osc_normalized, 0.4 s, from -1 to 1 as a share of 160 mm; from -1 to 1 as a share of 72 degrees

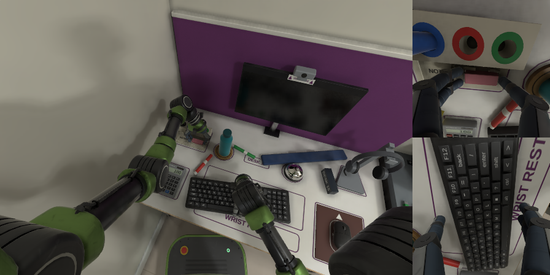R 328 -136 800, 0 0 -100, -99 15 0, 126, tips 0 -75 145, 12 74 147, -12 74 147. L 617 43 776, -6 3 -100, -32 -95 -1, 63, tips 0 40 145, 12 -40 146, -12 -40 147. Base. Head 0 57. Camera 103 -1 1599, 54 0 -84, 0 -100 0

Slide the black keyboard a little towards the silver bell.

[0.000, 0.000, 0.000, 0.000, 0.000, 0.000, -1.00, 0.000, 0.000, 0.000, 0.000, 0.000, 0.000, 0.000, 0.000, 0.000, 0.007, -0.002, 0.112, 0.000, 0.000, 0.000, 0.00, 0.000, 0.000, 0.000, 0.000, 0.000, 0.000, 0.000, 0.000, 0.000, 0.000, 0.000, 0.000, 0.000, 0.000]
